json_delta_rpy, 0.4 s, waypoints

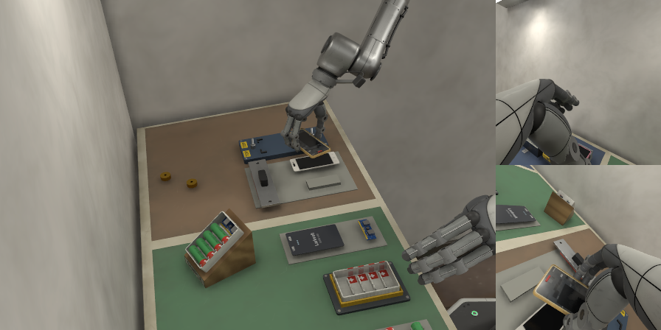R 277 -522 86, 4 -1 -100, 99 -16 4, 54, tips 13 15 134, 25 85 135, 7 85 136, -11 47 60. L 610 68 340, 53 -61 -59, -85 -35 -40, 104, tips 9 10 133, 25 -112 135, 7 -113 135, -11 -113 131. Base. Camera 1149 425 944, -48 -66 -58, -76 64 -10

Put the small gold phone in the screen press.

{"right": {"position": {"x": -5.9, "y": -31.5, "z": -0.1}, "rotation": {"roll": 0.7, "pitch": -1.6, "yaw": -29.9}, "grip": 0.38, "thumb": {"thumb_x": 0.1, "thumb_y": 12.3, "thumb_z": -1.3}, "index": {"index_x": 0.0, "index_y": -5.0, "index_z": -1.0}, "middle": {"middle_x": -0.2, "middle_y": -6.3, "middle_z": -1.1}, "ring": {"ring_x": 0.0, "ring_y": 0.1, "ring_z": 0.0}}, "left": {"position": {"x": -0.1, "y": 0.0, "z": 0.0}, "rotation": {"roll": 0.1, "pitch": 0.0, "yaw": 0.0}}, "base": {"forward": 0.0, "left": 0.2, "turn_left": 0.0}}
